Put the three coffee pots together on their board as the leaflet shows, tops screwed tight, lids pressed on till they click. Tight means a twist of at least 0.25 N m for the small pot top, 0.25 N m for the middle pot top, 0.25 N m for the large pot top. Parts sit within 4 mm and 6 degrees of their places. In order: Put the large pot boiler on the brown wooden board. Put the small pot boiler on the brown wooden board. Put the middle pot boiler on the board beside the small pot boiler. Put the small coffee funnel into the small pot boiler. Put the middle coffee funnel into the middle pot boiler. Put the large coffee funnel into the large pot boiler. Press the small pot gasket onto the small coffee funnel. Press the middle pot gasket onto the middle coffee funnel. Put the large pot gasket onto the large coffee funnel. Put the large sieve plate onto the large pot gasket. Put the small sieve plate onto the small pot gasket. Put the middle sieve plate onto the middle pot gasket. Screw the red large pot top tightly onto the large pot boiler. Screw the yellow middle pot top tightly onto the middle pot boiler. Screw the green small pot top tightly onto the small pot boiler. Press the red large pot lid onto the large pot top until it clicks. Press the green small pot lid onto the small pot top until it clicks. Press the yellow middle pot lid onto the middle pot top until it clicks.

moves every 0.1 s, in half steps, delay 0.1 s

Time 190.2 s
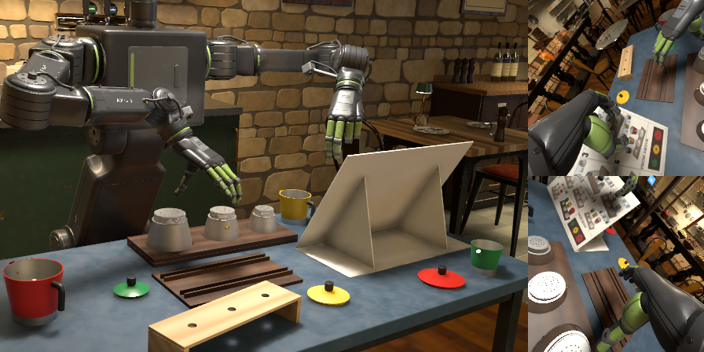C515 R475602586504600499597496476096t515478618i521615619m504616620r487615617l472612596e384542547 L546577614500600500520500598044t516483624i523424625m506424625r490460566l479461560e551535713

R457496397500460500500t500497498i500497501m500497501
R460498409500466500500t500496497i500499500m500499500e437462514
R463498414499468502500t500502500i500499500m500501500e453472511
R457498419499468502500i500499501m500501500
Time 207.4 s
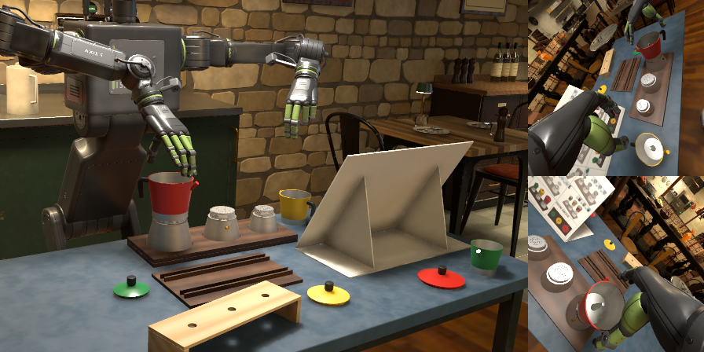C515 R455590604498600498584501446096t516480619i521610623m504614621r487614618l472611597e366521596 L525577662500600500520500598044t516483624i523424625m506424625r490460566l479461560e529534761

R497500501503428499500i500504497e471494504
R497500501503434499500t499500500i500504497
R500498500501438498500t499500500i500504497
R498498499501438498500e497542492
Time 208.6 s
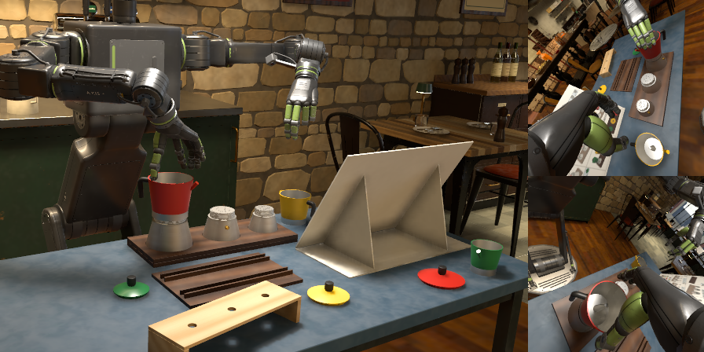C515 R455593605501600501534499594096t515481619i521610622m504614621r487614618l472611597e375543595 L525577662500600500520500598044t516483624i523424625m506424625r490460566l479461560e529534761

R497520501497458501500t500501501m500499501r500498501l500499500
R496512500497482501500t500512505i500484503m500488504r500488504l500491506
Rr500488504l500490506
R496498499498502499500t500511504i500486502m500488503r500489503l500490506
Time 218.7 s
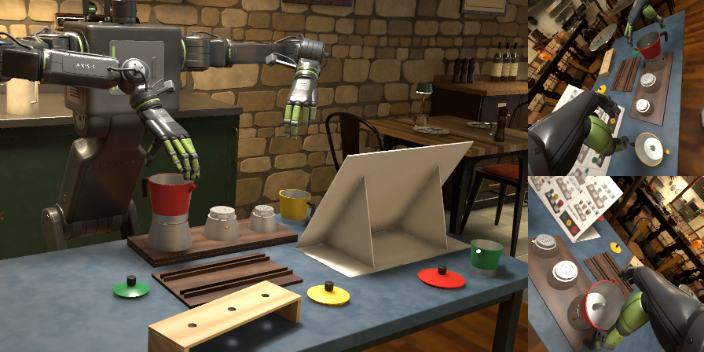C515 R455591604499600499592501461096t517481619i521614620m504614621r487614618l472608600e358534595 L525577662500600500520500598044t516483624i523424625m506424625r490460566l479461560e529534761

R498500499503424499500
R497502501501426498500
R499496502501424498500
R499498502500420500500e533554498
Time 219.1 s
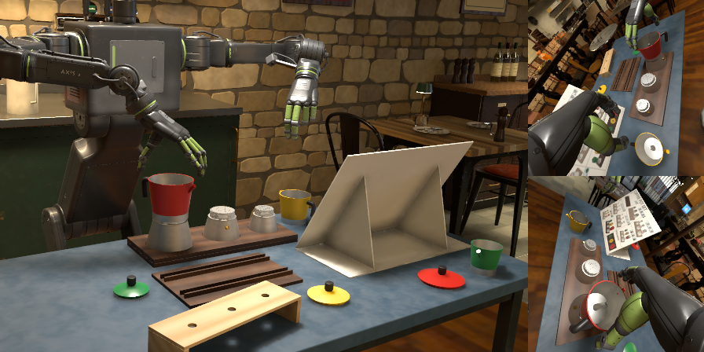C515 R455591604499600500599501511096t515481619i521614620m504613621r487614618l472610599e356535595 L525577662500600500520500598044t516483624i523424625m506424625r490460566l479461560e529534761

R499498502500414500500e548566499
R497504503502406501500
R499506504500396500500
R499516504500396500500
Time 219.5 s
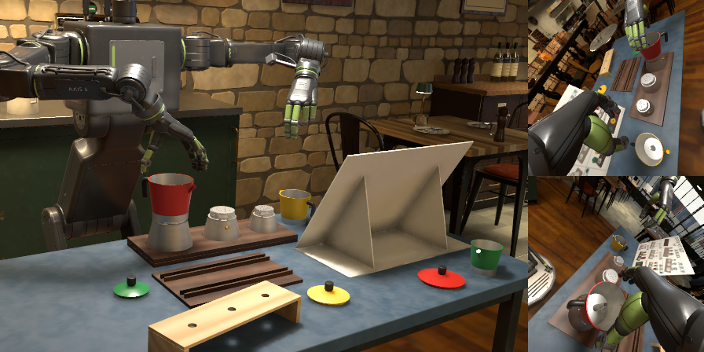C515 R455592605499600500573500568096t515481619i521614620m504613621r487614618l472610599e366545595 L525577662500600500520500598044t516483624i523424625m506424625r490460566l479461560e529534761

R499528504500404500500e591508514
R497528503500428500500e572498513
R497518501497458501500t500501500i500498501r501499501l500501500
R496510500497482501500t500512505i500486505m500489504r501488504l500486508
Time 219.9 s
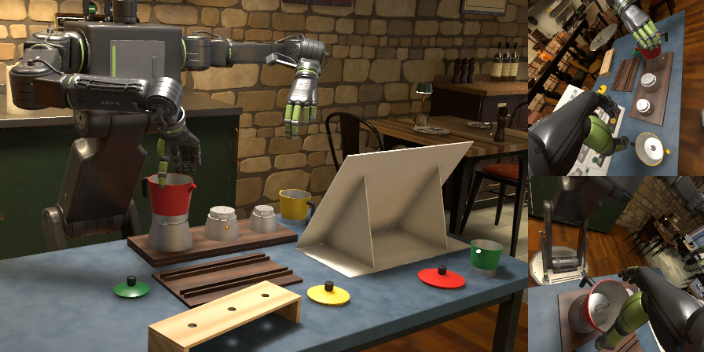C515 R455597605501600501513499599096t515481619i521614620m504613621r487614618l472610599e384547597 L525577662500600500520500598044t516483624i523424625m506424625r490460566l479461560e529534761

Rl500487508
R496500499500502500500m500490504r500489503l500490506 L492500499499498502500
R497500501500504500500t500496498i500492501m500492501r500493501l500497502 L485506494500492504500
R499504504500512500500i500497501r500495500l500497501 L471518486501484509500
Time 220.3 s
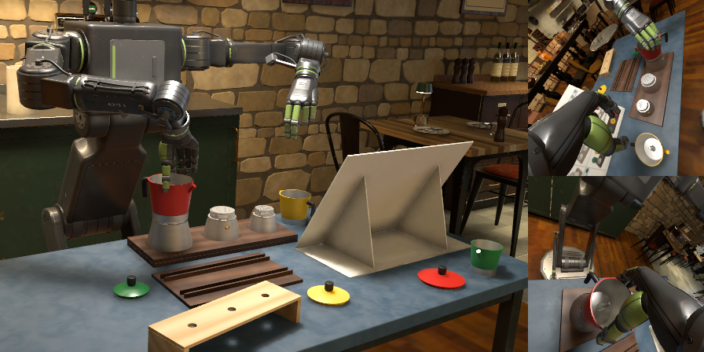C515 R455598605500600500505500600096t515486622i521601625m504603625r488602621l472598606e386547597 L525577662499600500519500598044t516483624i523424625m506424625r490460566l479461560e529534761

R499506504500526500500m500495500r500496500 L455530478498474516500t499501500i500499500m500499500
R496504499500552500500m500495500r500495500 L437540469495462524500t499513500i500487500m500487500
R497502497498578499500t500507502i499494500m500498500r500494500l500498501e430500487 L420550462493454529500t500525500i500475500m500475500
R499500497499596497500t500519505i499487501m500496500 L408554460489450532500t501525500i500476500m500473500e503542475
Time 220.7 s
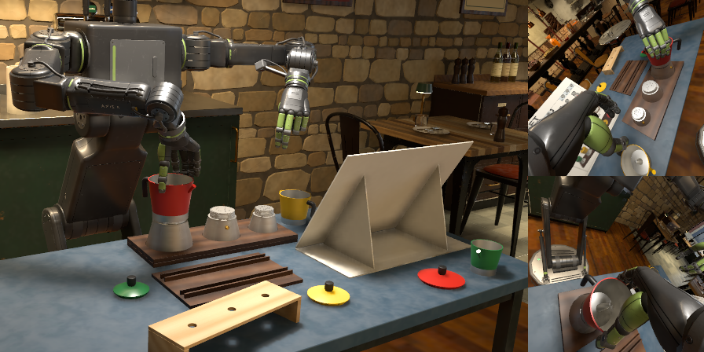C515 R455599605500600500526500596096t515482620i522599625m504596625r488597622l472595607e380549596 L515584657487599498500502600049t515485624i523421625m506421626r490460566l479461560e530536759

R499498497501602498500t501530505i499482501m500493500 L404552460484448535500t500518498e500568472
R499496497501598498500t501530504i499482502m500491500 L409544464481450533500t500508498i500493498e494586476
R501498498501588498500t501530504i499479501m500488500r500495500l500498501 L417536470478456530500i500497499e489588479
R500498500501580496500t500527503i499476501m500486499 L424532474476458527500
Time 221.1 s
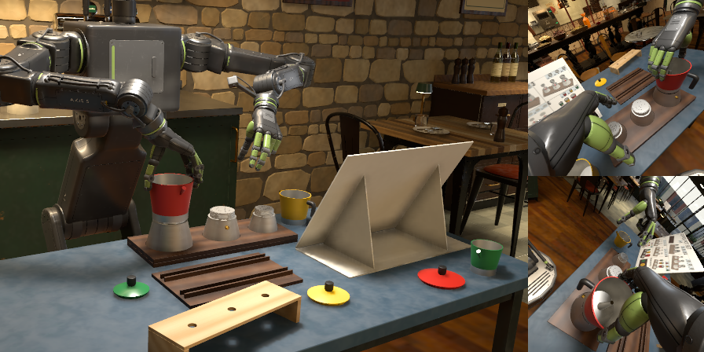C515 R455599604499600499584502555094t515489623i521598625m504597625r488593622l472593608e363546595 L494595648466592479463507593096t515511623i523396625m506394626r490460566l479461560e530549753

R500498500501576496500 L426530475478458524500
R500500500501576498500i499477501r500495500e482504502 L429528474479458520500
R500500500501576498500 L430528475480456518500
R498500499500580496500 L428528476482450514500
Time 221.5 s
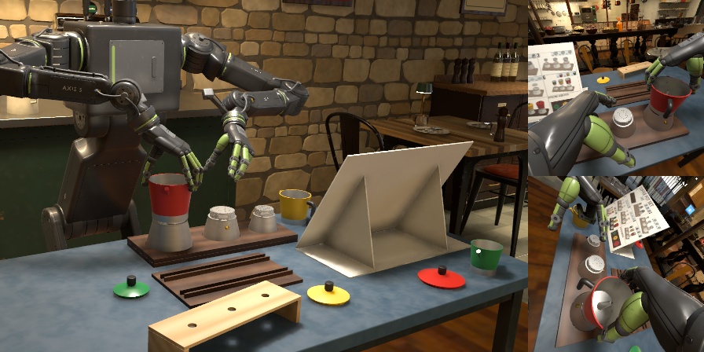C515 R456599604498600500600502499093t516488622i521597625m504596625r488591621l472591609e357543595 L478601642460580454435511575096t515512623i524394624m506394626r490460566l479461560e524569746

R498500499500586496500 L423530476484442513500
R498498499499594497500 L419532477486434514500e374624410
R499500497499602497500e571514500 L418536474488426515500e347608403
R499500497497606497500t498527503m501487500r501495500 L421534476490428513500e337582410
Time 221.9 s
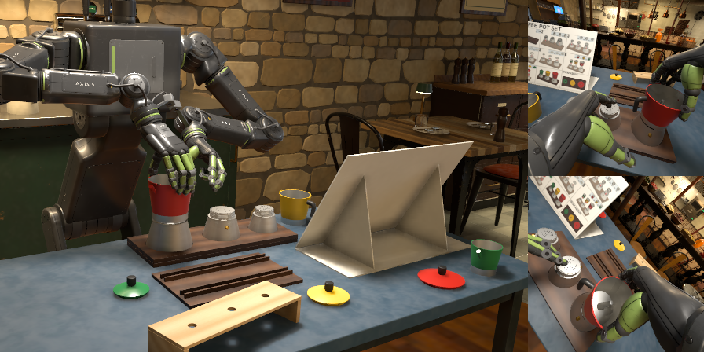C515 R455599604499600501573502432093t516488622i521597625m504596625r487591621l472591609e367547595 L460609635480567429406507534096t515512623i524394624m506394626r490460566l479461560e495602725

R498498499496604499500 L430528481492438510500e342558438
R498498499498588499500 L448520486493452506500e367538467
R499498502497564501500 L467512491494470504500e406520487
R499498502496538500500e538498508 L483506495497484501500e448508495
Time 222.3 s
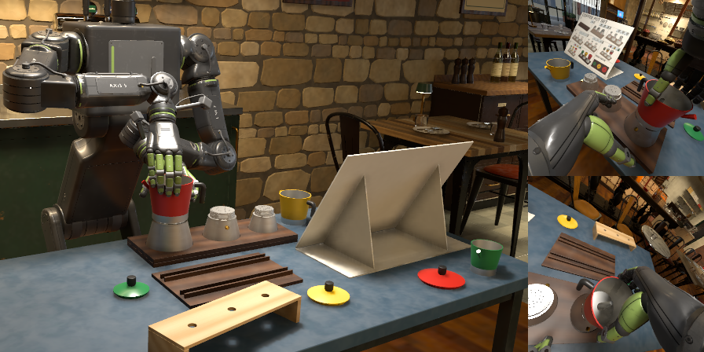C515 R455600603500600502513502401094t515488622i522597625m504596625r488591621l472591609e383550597 L448614630507562422400501491096t515512623i524394624m506394626r490460566l479461560e466611717

R499498502496516500500 L494502500
L497498501500498500500
L499498502
hold
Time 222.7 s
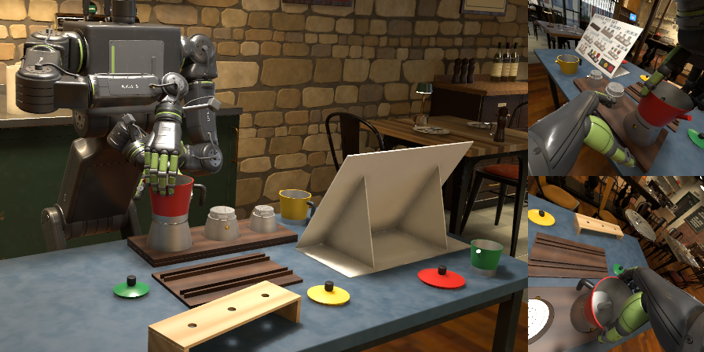C515 R455600604500600501501501400094t515488622i522597625m504596625r488591621l472591609e385549597 L446615630511562422401500486096t515512623i524394624m506394626r490460566l479461560e463611716

hold
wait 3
L503498503
Rt499526503
hold
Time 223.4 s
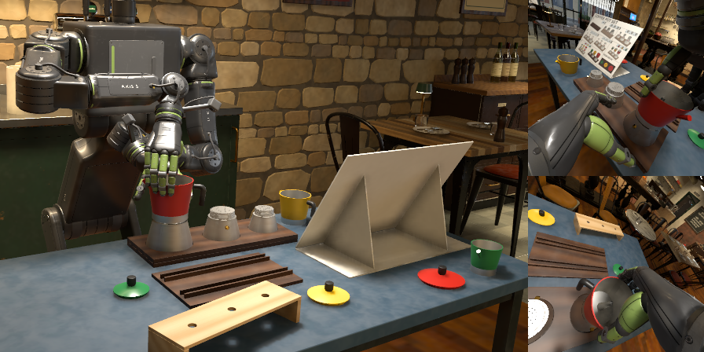C515 R455600603500600501501501400094t515488622i522597625m504596625r488591621l472591609e385549597 L446615630511562422401500486096t515512623i524394624m506394626r490460566l479461560e464611716

hold
L503502493e496502500
L507506477e503496488
L512514458e521482463
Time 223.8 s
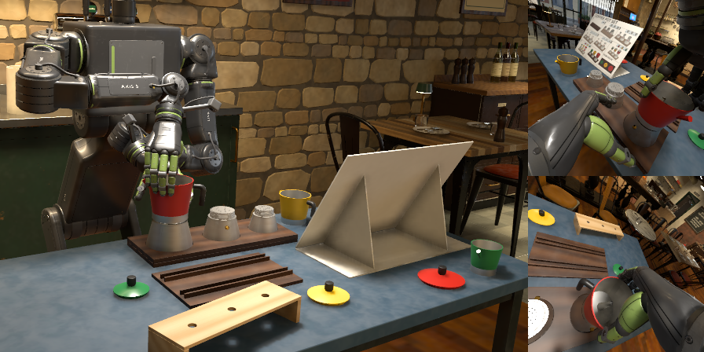C515 R455600604500600501501501400094t515488622i522597625m504596625r488591621l472591609e385549597 L447615628511562422401500486096t515512623i524394624m506394626r490460566l479461560e464611715

L517520440e533470444
L520522437e533466442
L521522442e532464446
R499498502t499525503i498477501 L518522449e528464451
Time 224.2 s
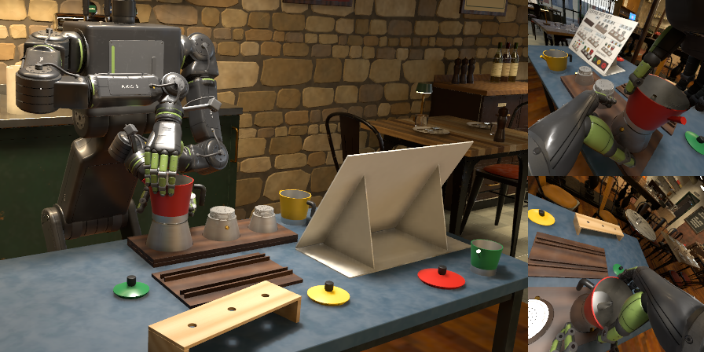C515 R455600603500600501501501400093t515488622i522597625m504596625r488591621l472591609e385549597 L451620615511562422401500486096t515512623i524394624m506394626r490460566l479461560e470604703

L516518455e517470462
L513512466e508480475
L510508480t500489501i500506501m500506499e507486483
L505502493498502499500t500484502i500512501m500512500
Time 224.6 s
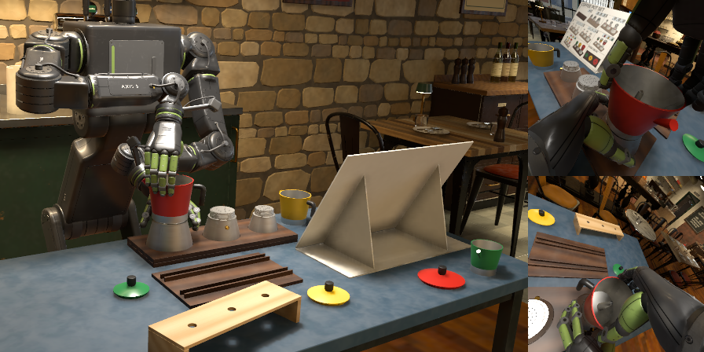C515 R455600603500600501501501400094t515488622i522597625m504596625r488591621l472591609e385549597 L454624606511562422401500486096t515512623i524394624m506394626r490460566l479461560e472600698

Li500512501m500512500
L499498502500502500500t499500500m500511500
Lt500497501i500497500m500501500
Rt499524503 Lt500488501i500498500m500504500r500500499l500500499
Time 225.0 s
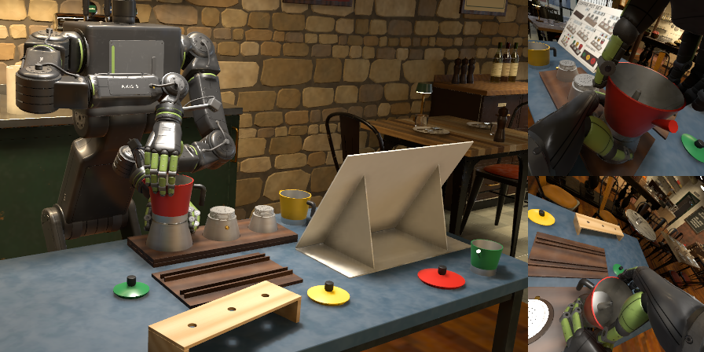C515 R455600603500600501501501400094t515488622i522597625m504596625r488591621l472591609e385549597 L454625605510562422401500488084t515504624i524406626m506404625r490460566l479461560e473599697

Lt500477501i500504501m500507500r500500497l500500497
Lt500473501i500509502m500511500
R499498502497508501500e509486499 Lr500500497
R499498502497520501500e521476502 Lt500475500i499507501m500512500r500500497l501499498
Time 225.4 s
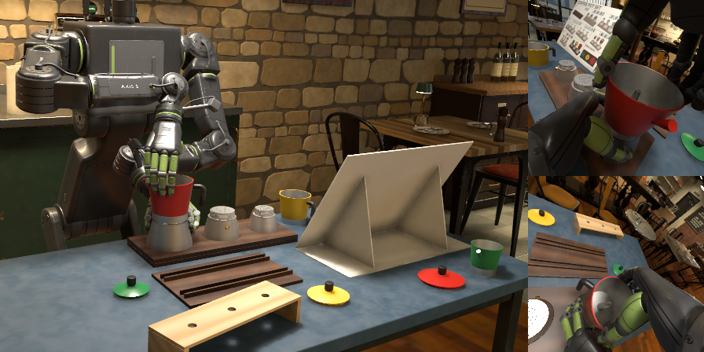C515 R455600603500600502499502400094t515488622i522597625m504596625r488591621l472591609e386548597 L454625605509562422401500489082t516502625i524406627m506404625r490459564l479461557e474599697

R499500502496536500500e535464505 Lr500500497l501499498
R499500502496550499500e547460512 Ll501499498
R499500502497556501500e550460515 Lr500500497l500500498
R500500500497560501500e549456517
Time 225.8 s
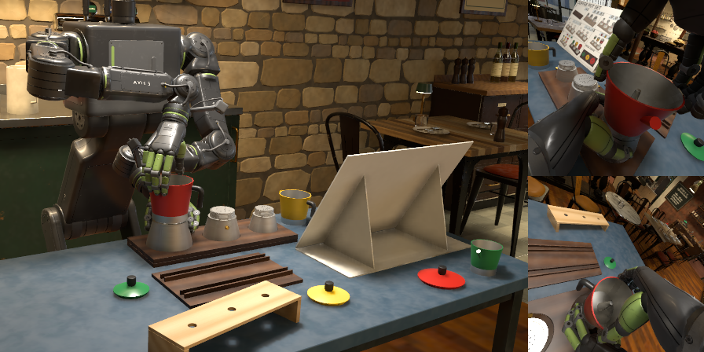C515 R455600603500600501466501406094t513488622i522597625m504596625r488591621l472591609e394540599 L454624605509562422401500488082t515501624i523406627m507403625r490459560l479460554e473598697

R497500501497560501500e547458518 Lm500513499r500499497l500500498e500502500
R497500501497556501500e541458521
R497500503497542501500t505523504m499488500e532470517
R497500503499528502500t509523504r500494501e523478513 Lr499499498l500499498
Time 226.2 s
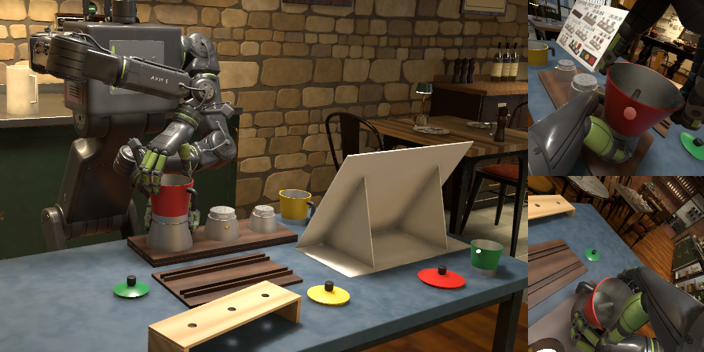C515 R455600603501600501436501423093t507488621i523596625m506596625r488592621l472591609e401533602 L454625605509562422401500489082t515502624i524406627m507403625r490458558l479460553e474599697

R497500501499516502500
Rt512524504i496478501 Lt505476501m498513500
Rt513524504r500495500
Rt514525504r500496500 Lt506476500
R499500502
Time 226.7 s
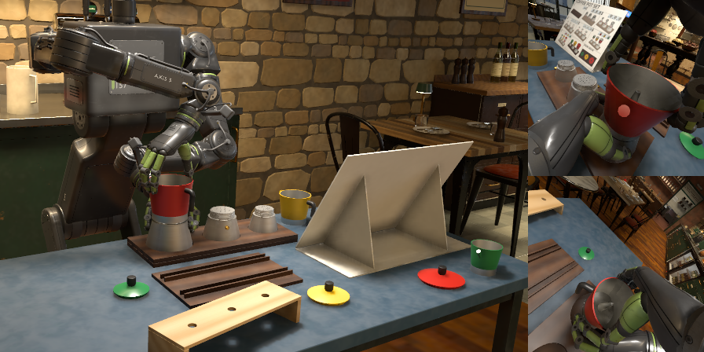C515 R455600603500600501431501428094t508487622i523596625m505596626r488592622l472591609e403529603 L454624605508562422401500490082t513501624i524406627m507403626r490457556l478459551e474599697

Rt515525504i495477501m498488499
Rt511519504i497483501m499491500r500497500 Lt505482501i499505500m498511499
R499498502t503506502i499494501m500497500r500499500e507492505 L504502501500496500500t502494501i500502500m499504500
R499496502499504502500t499499499i501501500m501501500r500501500l500501500e507490505 L503500503t500501500i500499500m500499500
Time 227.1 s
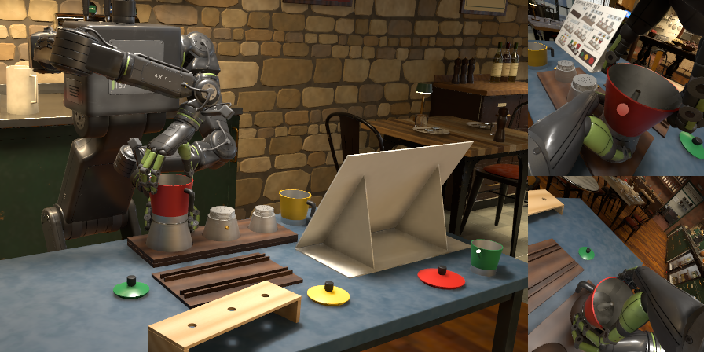C515 R455600603500600501431501428094t510487622i523596625m504596625r487591622l472591609e403529603 L454624605508562422400500490082t513501624i524406627m507403626r490457556l478459551e474599697

R499492502499502502500t499497498i500503500m500503500r500504500l500503499e507488505 L501498509t500503500i500497500m500497500
R499488502t500494497i500505500m500505500r500505500l500505498e506478507 L495492517t499504500i500498500m500494500
R501482503t502490495i499518494m499517496r500520496l500517491e504478506 L487482534500496500500t500509499i500493499m500491500r500501502l500500503
R500480504t503490494i498515495m499515496r500519496e502480505 L480474550t501508499i500492499m499493500r500502506l500501503
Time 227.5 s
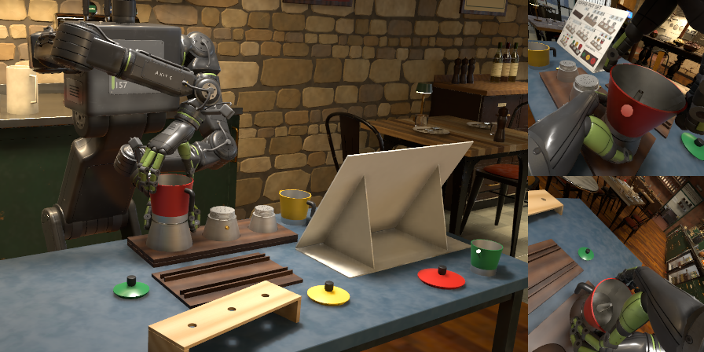C515 R454599603500600501431500428096t509483620i523600625m505599626r487595622l472593608e404526604 L454624607509562422401500489088t513505624i524404626m507400626r490457556l478459551e474599698

R500476504498500499500t499497498i498510496e502474507 L477474558500498500500t502505499i500493498r500501504l501502506
R500478504t502504502e502476507 L478474562i500496499l500501504e489526534
R499478504t504506504i499499500l500504497e500484504 L481474565t501499500r501502503l500500503e476536551
R499480502t503505503 L483476564r501502504l500500502e472534554
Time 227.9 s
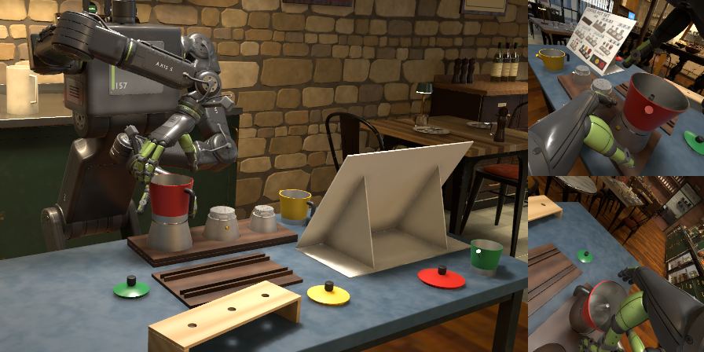C515 R455595603500600500430500428096t510476616i522614620m504614622r487613618l472608600e404520606 L450619619510562422401500487096t514513623i524398626m506393626r490459561l478460556e474603703

R499486502 L487482551e478524541
R499490502t501500500 L491488533r500500502e485514526
R499494502 L496494516r499499502l501501502e491508512
L498496506
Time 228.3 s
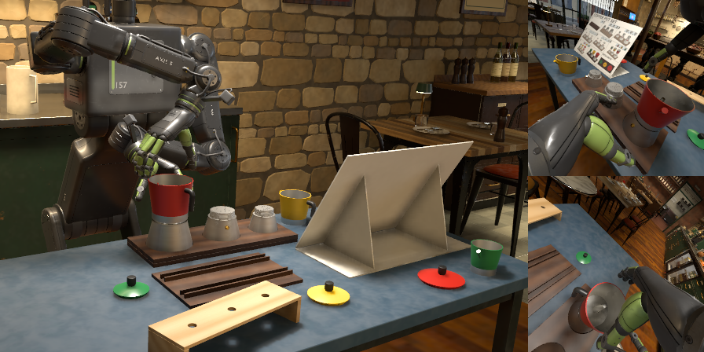C515 R454591603500600500430500428096t514481619i521613620m504614622r487613618l472610599e403518606 L447615630510562422401500487096t515512623i524396625m506393626r491461565l478460558e469609713

hold
hold
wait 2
R501498503
R503498503
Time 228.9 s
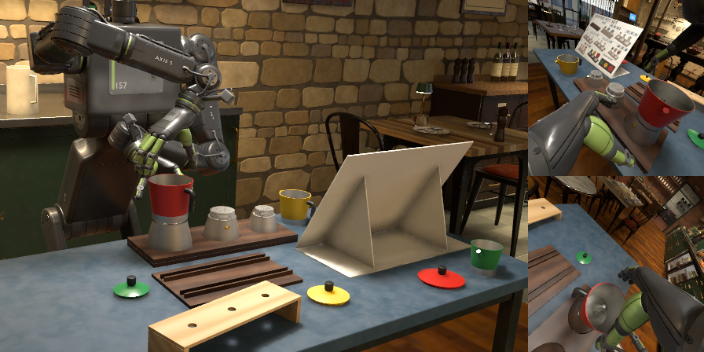C515 R454591603500600500430500428096t515481619i521613620m504614622r487613618l472610599e403518606 L447614630510562422401500487096t515512623i524396625m506393626r490460566l479461560e469609713

hold
R500498504
hold
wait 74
R499500504500494500500
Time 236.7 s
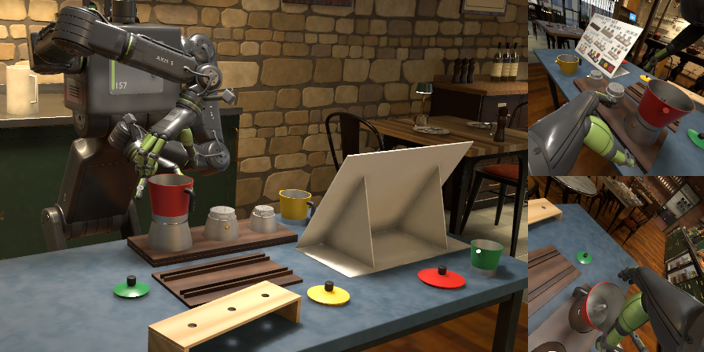C515 R455591603500600500430500428096t515481619i521613620m504614622r487613618l472610599e404519606 L447615630510562422401500487096t515512623i524396625m506393626r490460566l479461560e469609713

R500504504500486500500
R500512504500478500500
R500520506500476500500
R500522504500482500500
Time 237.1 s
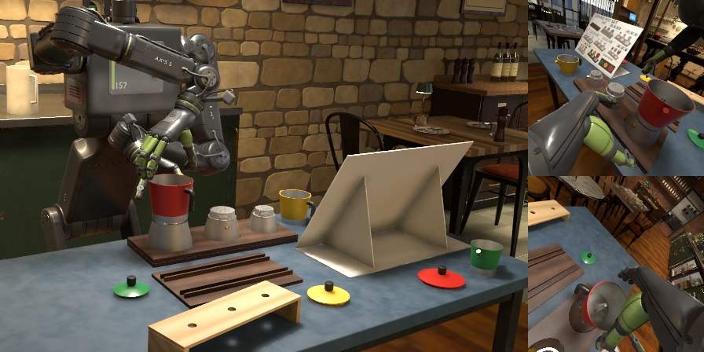C515 R455593604500600500438500422096t515481619i521613620m504614622r487613618l472610599e403519605 L447615630510562422401500487096t515512623i524396625m506393626r490460566l479461560e469609713

R500522504500490500500
R499518502
R499510502t500505503i500494504m500493504r500494503l500492505
Rt500512505i500488505m500487503r500488504l500487508
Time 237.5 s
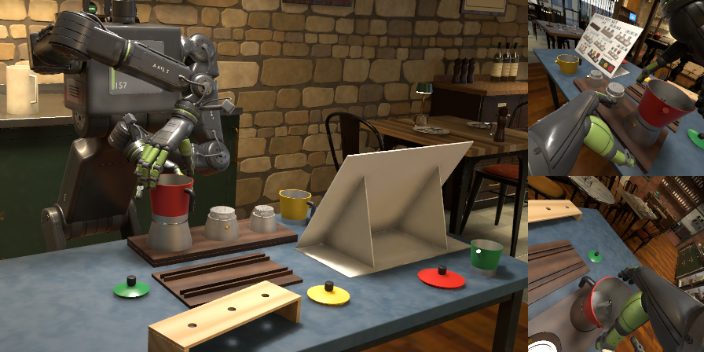C515 R455598604500600500445500416096t515481619i521613620m504614622r487613618l472610599e403521605 L447615630510562422401500487096t515512623i524396625m506393626r490460566l479461560e469609713

R499500504500502500500t500512505i500487505m500487503r500488503l500488507
R499498504500504500500t500511503i500489502m500488501r500490501l500496502
R501498503500504500500t500498499i500503499m500499500r500497500l500502499
R501500503500508500500t501506501i499500500m500499500
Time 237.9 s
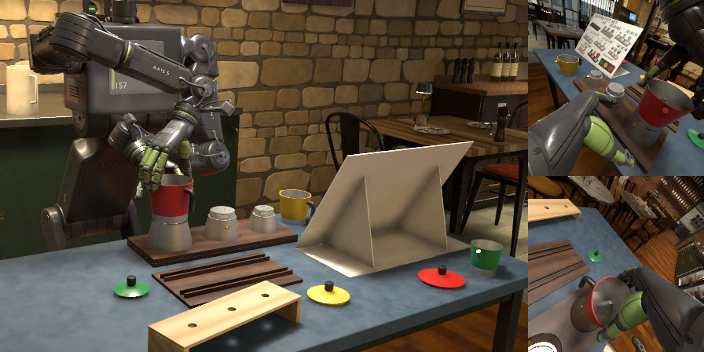C515 R455599604500600500444500417096t515489623i521603624m504601625r487601621l472597606e403522605 L447615630510562422401500487096t515512623i524396625m506393626r490460566l479461560e469609713

R500498504500516500500t501514503i499497502m500497501
R499498504500528500500t501520504i500491503m500494501
R499498502500536500500t502517503e518504509
R499498502500532500500t503521504i499484504m500488500r500495500l500496502
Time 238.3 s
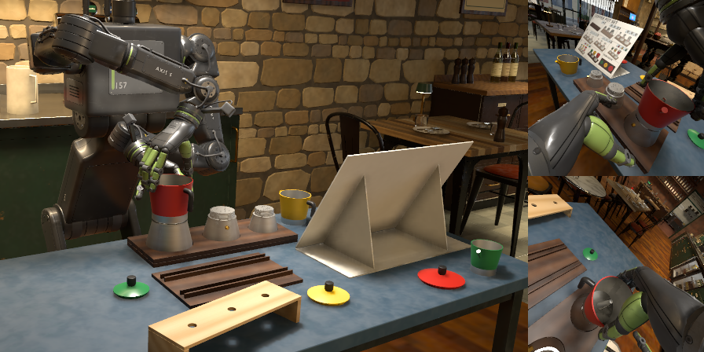C515 R455599604500600501432500427096t513492624i522606624m504602625r487600621l472599605e405523606 L447614630510562422401500487096t515512623i524396625m506393626r490460566l479461560e469609713

R499498502500522500500t503515503i498488503m500491500r500496500l500497501
Rt501505501i499497501m500497500r500499500l500499500
Rt500501500i500503499m500502500r500504500l500504498
R499492502t500498500i500505498m500505500r500507500l500507497
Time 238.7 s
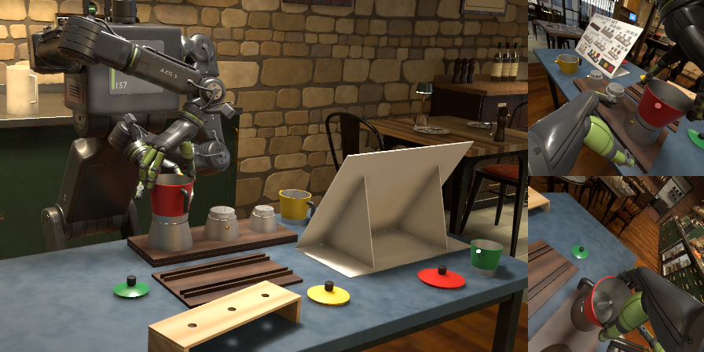C515 R455599604500600501423500436096t512490623i522605624m504601625r487597621l473594607e406523606 L447615630510562422401500487096t515512623i524396625m506393626r490460566l479461560e469609713

R499484502499498502500t500497499i500507496m500506499r500507500l499509496
R499476502t501487494i500514491m500512495r500514496l499513492
R499472502t502489495i499506496m500509496r500511496
R499470502t502494497i499500500
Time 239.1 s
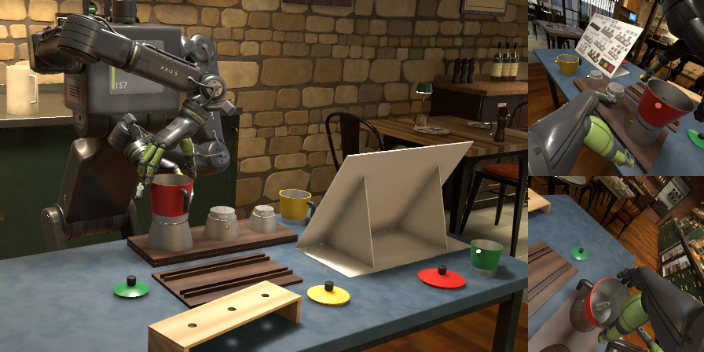C515 R455596604499600500423500436096t513486622i522613620m504608624r487606621l472603603e406522607 L447615630510562422401500487096t515512623i524396625m506393626r490460566l479461560e469609713

R499472502
R499478502
R499486502
hold
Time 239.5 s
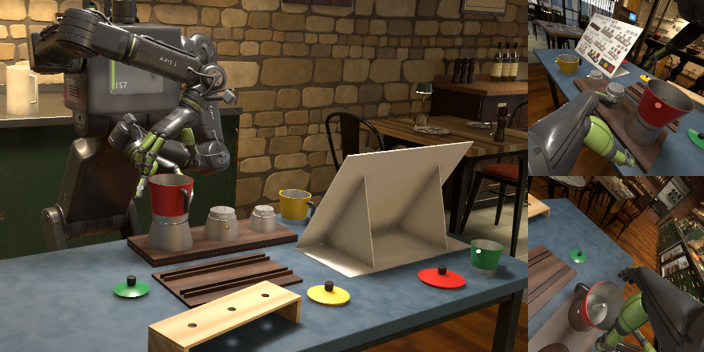C515 R455591604499600500423500436096t515480619i521613620m504614621r487614618l472610599e405519607 L447615630510562422401500487096t515512623i524396625m506393626r490460566l479461560e469609713

hold
hold
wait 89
R496494500500492500500 L510496506502508501500e509504516
R493492497500482500500 L523492511506518500500t500499501i500499500m500501500e525506535
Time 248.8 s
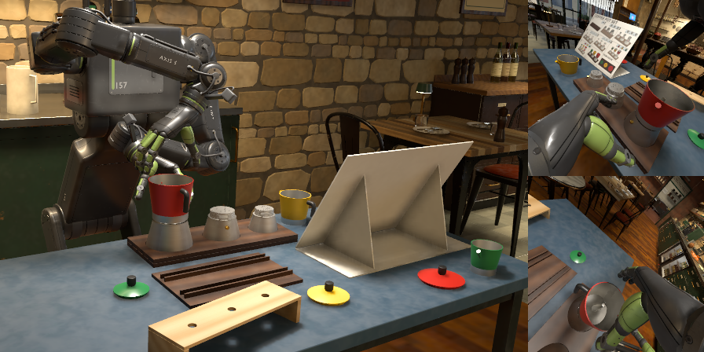C515 R455590604499600501424500435096t515480619i521613620m504614621r487614618l472610599e405519606 L447614630510562422401500488096t515512623i524396625m506393626r490460566l479461560e469610714

R486490492498466499500e474464496 L546490520513534501500
R479488488498448499500e459452495 L566486528520550499500
R474484483500434500500 L584482537523564496500
R469482481502426501500 L592484540526574493500
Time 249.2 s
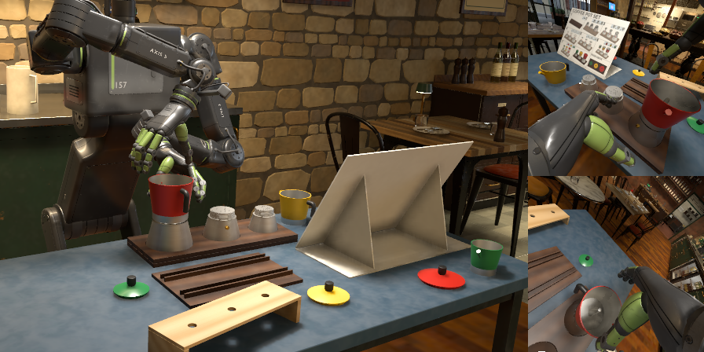C515 R451588602500600500448500415096t515480619i521613620m504614621r487614618l472610599e395511604 L457613635487571431402500518096t515511623i524395625m506394626r490460566l479461560e491605728

R468482479500422500500 L592486540526576489500e654386595
R466484478500420500500e394498475 L590490540525576486500
R464484477500420500500e383506480 L590492540524576484500
R464484477500422500500e381508490 L588494539520576482500
